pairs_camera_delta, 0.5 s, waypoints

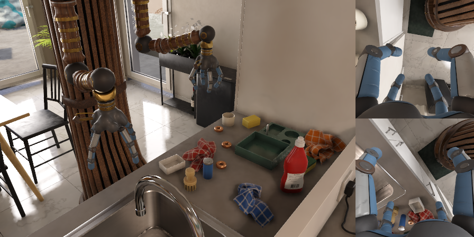R -242 118 1144, 3 88 48, 56 -41 72, 195, tips 0 -110 179, 109 0 179, 0 109 179, -109 0 179. L 155 -179 1666, 3 88 48, -98 11 -15, 91, tips 0 56 179, 55 0 178, 0 -55 178, -55 0 179. Base. Camera 1686, -3 -88 -48

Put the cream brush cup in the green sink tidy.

R: position x=+0 y=+0 z=+0 rotation rx=+0.0 ry=+0.0 rz=+0.1 | L: position x=+0 y=+0 z=+0 rotation rx=+0.0 ry=+0.0 rz=+0.1 grip=+1 thumb thumb_x=+0 thumb_y=+0 thumb_z=+0 index index_x=+0 index_y=+0 index_z=+0 middle middle_x=+0 middle_y=+0 middle_z=+0 ring ring_x=+0 ring_y=+0 ring_z=+0 | base forward=+15 left=-5 turn_left=-0.8
